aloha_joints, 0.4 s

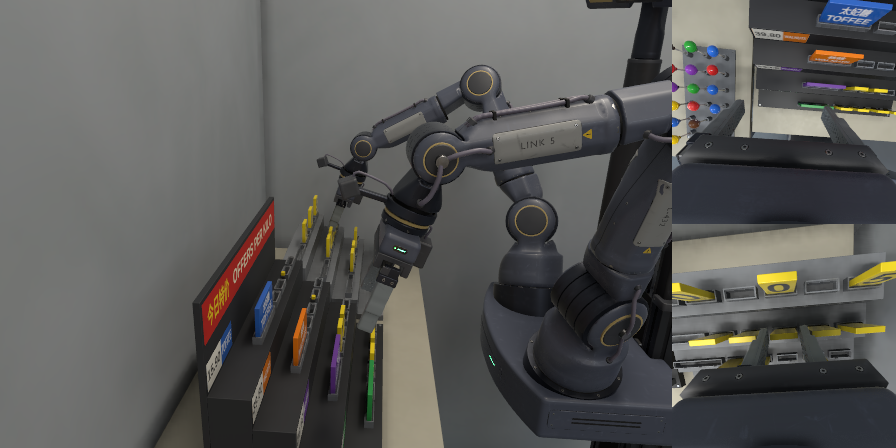R joints 18 22 4 94 -23 41 -4, 531 -360 146, 34 0 -94, 0 -100 0, 42. L joints 19 -3 12 102 -18 59 -5, 424 332 274, 34 0 -94, 0 -100 0, 107. Torso joints 473. Base. Camera 421 1008 620, 7 -94 -33, -100 -8 2
[0.339, -0.059, 0.209, 1.783, -0.313, 1.034, -0.085, 0.97, 0.309, 0.381, 0.070, 1.640, -0.395, 0.722, -0.063, 0.38, 0.473, 0.000, 0.000, 0.000]

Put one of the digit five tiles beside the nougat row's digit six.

[0.339, -0.059, 0.209, 1.783, -0.313, 1.035, -0.085, 0.97, 0.311, 0.397, 0.066, 1.640, -0.400, 0.703, -0.060, 0.38, 0.473, 0.000, 0.000, 0.000]
